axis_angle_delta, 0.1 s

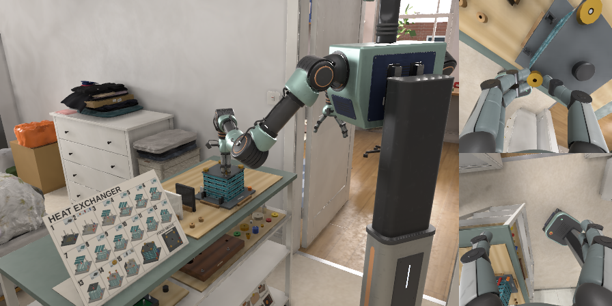R 583 -168 227, -1 0 -100, -83 -56 1, 126, tips 0 -80 143, 12 78 144, -12 79 144. L 441 428 168, 0 0 -100, 94 -33 0, 18, tips 0 19 145, 12 -16 147, -12 -16 146. Base. Camera -940 847 759, 90 -28 -33, -31 -95 -3

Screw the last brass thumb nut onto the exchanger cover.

right position: 0.0 0.0 0.0; rotation: 0.98 0.20 0.06 0.1; thumb: 0.0 0.1 0.0; index: 0.0 0.0 0.0; middle: 0.0 0.0 0.0
left position: 0.0 0.0 -0.2; gripper: 0.3; thumb: 0.0 -0.6 -0.2; index: 0.0 0.5 -0.2; middle: 0.0 0.3 -0.1
base: 0.0 0.0 0.0
